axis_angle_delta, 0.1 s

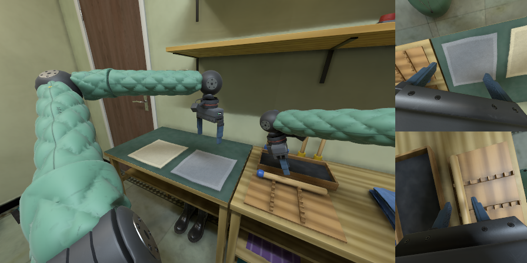R 705 265 91, 17 -37 -91, -91 -42 0, 47. L 480 499 214, 0 0 -100, 0 100 0, 110. Base. Camera 115 82 452, 55 75 -37, 80 -59 0

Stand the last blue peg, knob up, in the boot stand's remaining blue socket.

right position: 0.0 0.0 -0.2; rotation: 0.69 -0.10 -0.72 0.1
left rotation: 0.92 0.38 0.00 0.1
